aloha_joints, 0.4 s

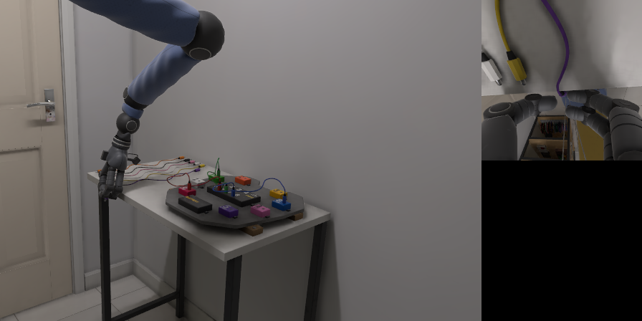R joints 71 35 -109 96 -57 -1 -89, 617 -116 802, -22 22 -95, -55 -83 -7, 14, tips 0 -19 158, 15 18 160, -15 17 160. Torso joints 914. Base. Camera -452 -1096 1335, 88 39 -27, 42 -90 6
[1.239, 0.609, -1.903, 1.667, -0.992, -0.015, -1.558, 0.09, 0.000, -0.019, 0.158, 0.015, 0.018, 0.160, -0.015, 0.017, 0.160, 0.914, 0.000, 0.000, 0.000]

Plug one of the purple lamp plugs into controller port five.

[1.236, 0.596, -1.905, 1.642, -0.997, -0.005, -1.566, 0.09, 0.000, -0.019, 0.158, 0.015, 0.018, 0.160, -0.015, 0.017, 0.160, 0.914, 0.000, 0.000, 0.000]
